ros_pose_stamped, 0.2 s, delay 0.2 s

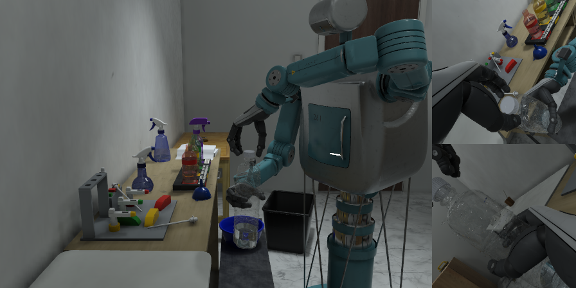R 476 82 847, -8 100 6, 100 8 -1, 39, tips 14 16 123, 20 75 125, 3 66 128. L 476 59 982, -1 1 -100, -58 81 1, 44, tips 15 -17 124, 24 -76 126, 6 -76 125. Base. Camera 1000 952 1225, -42 -88 -21, -90 43 -2
right_pose: {position: {x: 0.4758, y: 0.0824, z: 0.8474}, orientation: {x: -0.467, y: -0.500, z: -0.492, w: 0.537}}
right_gripper: {position: 0.0390}
right_thumb: {thumb_x: 0.0140, thumb_y: 0.0163, thumb_z: 0.1231}
right_index: {index_x: 0.0204, index_y: 0.0746, index_z: 0.1246}
right_middle: {middle_x: 0.0035, middle_y: 0.0659, middle_z: 0.1284}
left_pose: {position: {x: 0.4760, y: 0.0587, z: 0.9816}, orientation: {x: 0.306, y: -0.952, z: -0.004, w: 0.003}}
left_gripper: {position: 0.0435}
left_thumb: {thumb_x: 0.0151, thumb_y: -0.0174, thumb_z: 0.1243}
left_index: {index_x: 0.0238, index_y: -0.0758, index_z: 0.1257}
left_middle: {middle_x: 0.0064, middle_y: -0.0761, middle_z: 0.1255}
base: {forward: 0.0000, left: 0.0000, turn_left: 0.000}

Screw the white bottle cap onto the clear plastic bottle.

right_pose: {position: {x: 0.4792, y: 0.0829, z: 0.8477}, orientation: {x: -0.516, y: -0.453, z: -0.539, w: 0.488}}
right_gripper: {position: 0.0241}
right_thumb: {thumb_x: 0.0154, thumb_y: 0.0402, thumb_z: 0.1191}
right_index: {index_x: 0.0204, index_y: 0.0663, index_z: 0.1236}
right_middle: {middle_x: 0.0049, middle_y: 0.0482, middle_z: 0.1223}
left_pose: {position: {x: 0.4768, y: 0.0593, z: 0.9817}, orientation: {x: 0.620, y: -0.785, z: -0.002, w: 0.003}}
left_gripper: {position: 0.0373}
left_thumb: {thumb_x: 0.0150, thumb_y: -0.0205, thumb_z: 0.1243}
left_index: {index_x: 0.0238, index_y: -0.0737, index_z: 0.1257}
left_middle: {middle_x: 0.0064, middle_y: -0.0730, middle_z: 0.1255}
